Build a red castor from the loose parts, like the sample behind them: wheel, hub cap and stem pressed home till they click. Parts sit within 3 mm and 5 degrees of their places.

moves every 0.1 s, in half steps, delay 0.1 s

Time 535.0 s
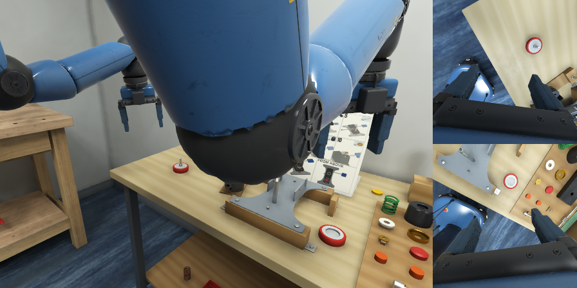C520 R561539351507599508599492506094e506509291 L444554432506599511596492528094e407512356

hold
B502501500
B506505499
B511511499
B517516498
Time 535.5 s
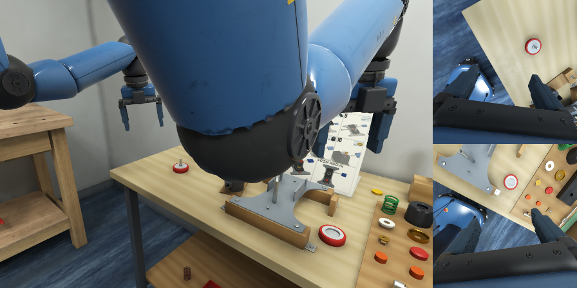C520 R561539353507599509600492506094e506509294 L444553434506599511596492528094e406512359

B522520498
B526523497
B528526497
B530527496
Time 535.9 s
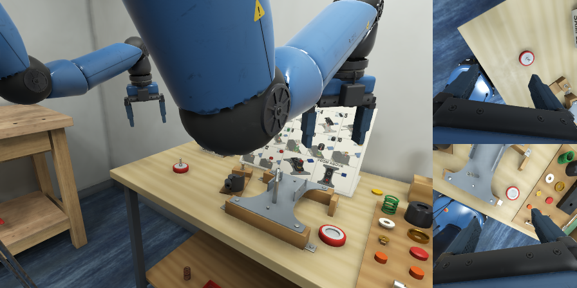C520 R560539368508599508600492505094e504509308 L444554450506599511596492527094e405512374

B531528496
L500498498 B531528496
B530528497
B529526497
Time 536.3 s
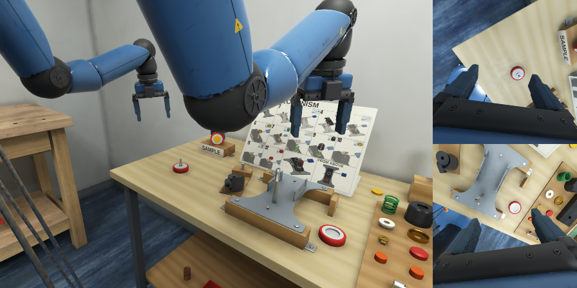C520 R559539382508599508600492504094e503509321 L444554466506599511596492526094e405512388

B526523497
R500498498 B521519498
B516515498
B511510499
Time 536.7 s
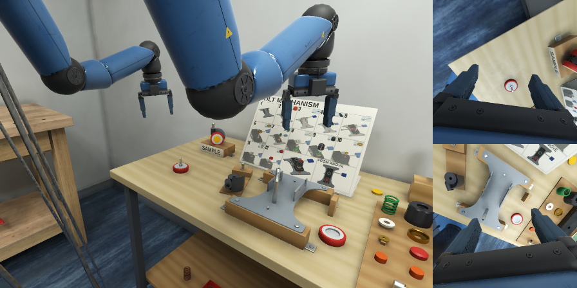C520 R559540397508599508600492503094e502509338 L444554482506599510596492526094e404512406

B506505499
hold
hold
hold
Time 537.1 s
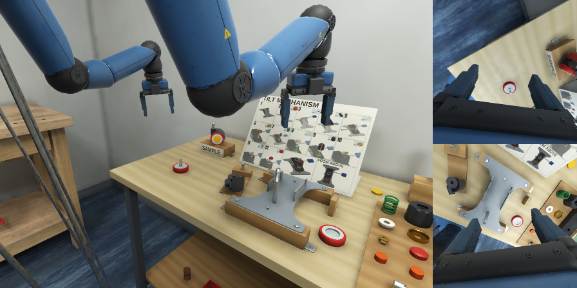C520 R559539398508599508600492503094e502509340 L444554483506599510596492525094e404512408

hold
hold
hold
R483504509499474496484
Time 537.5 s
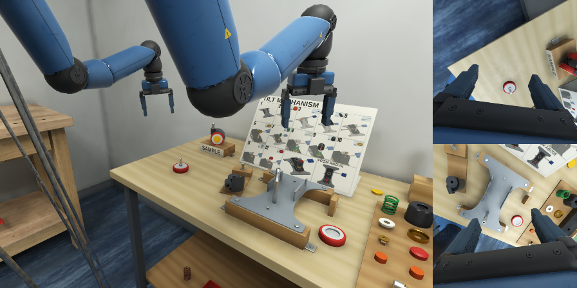C520 R559539398508599508600492503094e502509340 L444554483506599510596492525094e404512408

R466510515501448490500
R458512518500436486500
R456512519500434486500
R455512521500432484500
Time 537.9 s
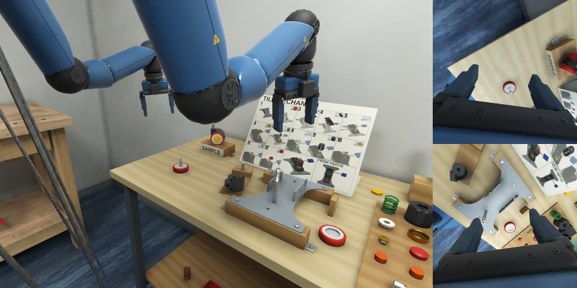C520 R552541402512599512590485540080e497511338 L444554483506599510596492525094e404512408

R457514521498432484500
R457514521495432482500
R457514521495432482500
R457512521495432480500
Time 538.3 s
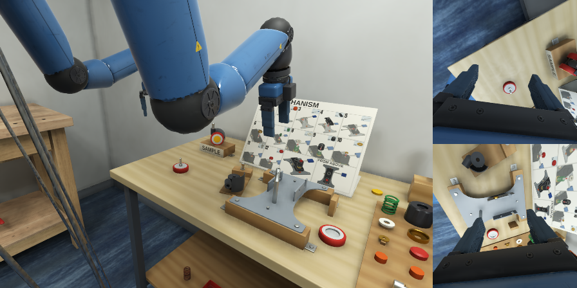C520 R542545406517597517555476580078e490514335 L444554483506599510596492525094e404512408

R457512521493434481500
R455512521493434479500
R455512521493434479500
R455512521491434479500
